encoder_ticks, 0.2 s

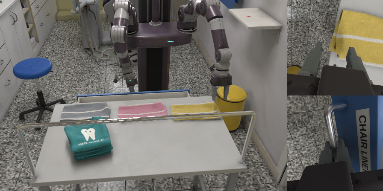R joints 13 58 58 99 -18 -69 -94, 327 -181 709, 58 17 -79, 81 0 59, 12. L joints 7 60 2 74 3 32 -10, 612 252 878, 20 0 -98, -1 -100 0, 50. Torso joints 721. Base. Camera 1737 -233 1696, -82 7 -57, 9 100 -1
2194,2703,2711,3170,1838,1258,978,12,2129,2733,2065,2892,2078,2417,1939,50,721,0,0,2048

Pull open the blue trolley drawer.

2235,2714,2747,3177,1819,1220,938,0,2129,2733,2065,2892,2077,2416,1940,50,722,0,0,2048
